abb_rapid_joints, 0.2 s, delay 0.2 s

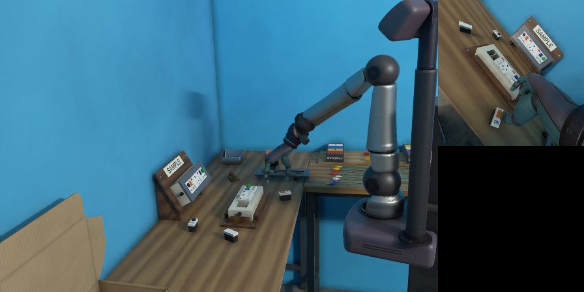R joints 21 2 1 122 46 42 -84, 434 -24 891, 0 0 -100, 84 55 0, 37, tips 15 11 124, 15 83 125, 6 43 74, -10 40 66, -21 40 59. Torso joints 528. Base. Camera -152 1365 1465, 49 -83 -28, -87 -49 -7
MoveAbsJ [20.6,2.3,1.4,121.7,46.4,41.5,-84.3], vmax, fine, tool0;
g_MoveTo 37.5;
Set_thumb [14.8,10.7,124.2];
Set_index [15.2,83.0,125.3];
Set_middle [6.4,43.3,73.8];
Set_ring [-9.8,40.4,65.8];
Set_little [-21.2,39.6,59.1];
Set_torso [528.4];
Set_base [0.0,0.0,0.0];

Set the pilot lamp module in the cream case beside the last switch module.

MoveAbsJ [24.4,4.3,-1.7,123.5,49.3,45.7,-97.0], vmax, fine, tool0;
g_MoveTo 37.3;
Set_thumb [14.5,11.1,124.9];
Set_index [15.2,83.2,125.3];
Set_middle [6.5,43.9,73.2];
Set_little [-21.0,39.7,58.6];
Set_base [0.0,-0.1,0.0];
